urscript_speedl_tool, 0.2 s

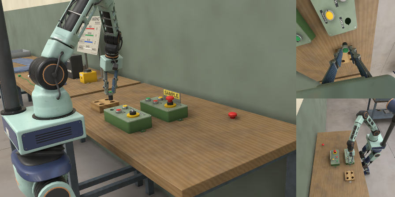R -217 383 1606, -17 95 27, -84 1 -54, 28. Base. Camera 522, -2 27 96, 100 7 0

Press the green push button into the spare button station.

speedl(in_tool([0.089, 0.049, -0.033, -0.55, 0.00, -1.62]), a=5)
rq_move(221)
set_base([0.000, 0.000, 0.00])
